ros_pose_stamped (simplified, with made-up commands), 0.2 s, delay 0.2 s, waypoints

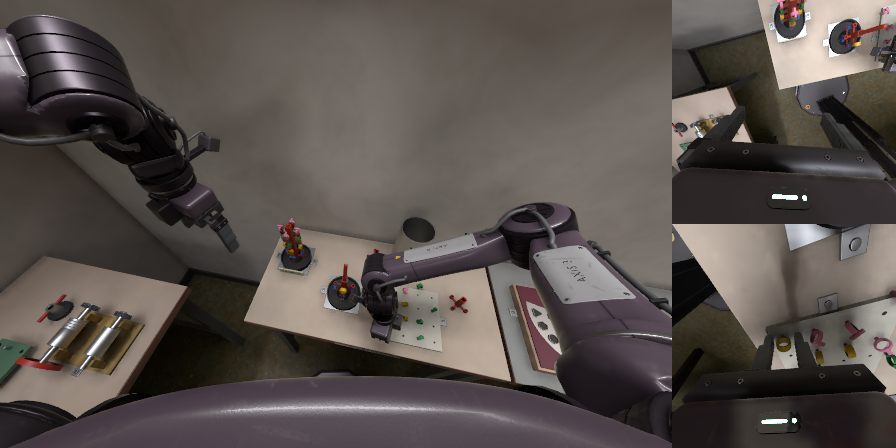R 299 -159 28, -11 -23 -97, 91 -41 0, 29. L 394 241 404, 0 0 -100, -50 -87 0, 110. Base. Camera 131 0 756, 62 -1 -78, -2 -100 0
right_pose: {position: {x: 0.2988, y: -0.1594, z: 0.0275}, orientation: {x: 0.833, y: 0.538, z: -0.109, w: 0.070}}
right_gripper: {position: 0.0290}
left_pose: {position: {x: 0.3939, y: 0.2414, z: 0.4042}, orientation: {x: -0.966, y: 0.259, z: 0.001, w: 0.001}}
left_gripper: {position: 0.1100}
base: {forward: 0.0000, left: 0.0000, turn_left: 0.000}

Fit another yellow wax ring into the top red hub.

right_pose: {position: {x: 0.2985, y: -0.1591, z: 0.0279}, orientation: {x: 0.831, y: 0.540, z: -0.110, w: 0.073}}
right_gripper: {position: 0.0210}
left_pose: {position: {x: 0.3939, y: 0.2416, z: 0.4041}, orientation: {x: -0.966, y: 0.259, z: 0.001, w: 0.001}}
base: {forward: -0.0005, left: 0.0001, turn_left: 0.000}
